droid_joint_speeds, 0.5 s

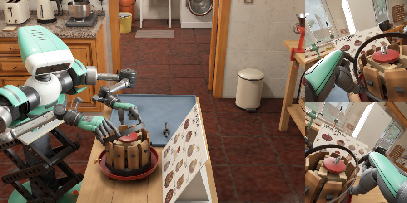R joints 101 66 -69 124 46 -52 64, 606 -138 202, 48 29 -83, 84 12 53, 50, tips 7 2 124, 13 91 126, 6 45 63, -10 43 56, -22 41 51. L joints 96 44 -76 126 18 -79 100, 596 40 155, 56 -30 -77, -83 -24 -51, 51, tips 7 -2 124, 12 -91 125, 6 -45 63, -10 -42 57, -22 -41 51. Torso joints 126. Base. Camera 1422 -1146 1030, -46 76 -46, 86 52 0

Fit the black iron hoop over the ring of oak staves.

[0.02, -0.01, 0.01, -0.02, 0.08, -0.02, -0.05, 0.63, 0.000, 0.000, 0.000, 0.000, 0.003, -0.002, 0.000, 0.000, 0.000, 0.000, -0.001, 0.002, 0.000, 0.000, 0.000, 0.03, 0.00, 0.03, 0.00, 0.08, -0.01, -0.05, 0.63, 0.000, 0.000, 0.000, 0.000, 0.000, 0.000, 0.000, 0.000, 0.000, 0.000, 0.000, 0.000, 0.000, 0.000, 0.000, 0.000, 0.000, 0.000, 0.000]
